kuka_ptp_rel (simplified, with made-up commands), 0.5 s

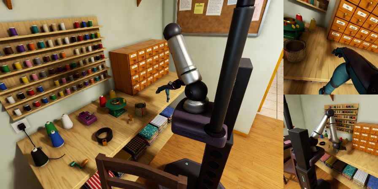R joints 34 38 -31 137 -62 -60 46, 341 -225 110, 29 20 -94, 87 -46 17, 96, tips 15 -20 119, 21 113 120, 4 113 121, -13 114 117, -28 112 97. Torso joints 717. Base. Camera -26 719 708, 44 -75 -49, -88 -47 -7

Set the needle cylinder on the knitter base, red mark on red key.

PTP_REL {A1 0.75, A2 -5.10, A3 5.86, A4 0.14, A5 -1.95, A6 -1.26, A7 21.82}
